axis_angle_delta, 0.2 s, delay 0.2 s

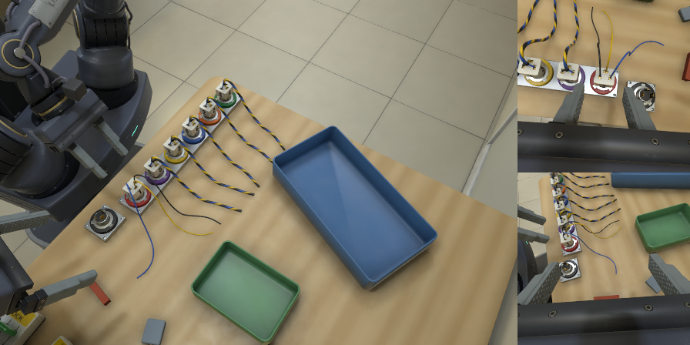R 405 -356 203, 29 69 -66, 91 -41 -2, 110. L 329 -165 106, 58 -12 -81, -15 -99 3, 47. Camera 731 -457 741, -19 49 -85, 93 36 0

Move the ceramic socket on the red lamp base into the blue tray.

right position: 0.0 0.0 0.0
left position: 1.0 -0.7 -2.4; rotation: 0.59 -0.27 -0.76 3.4
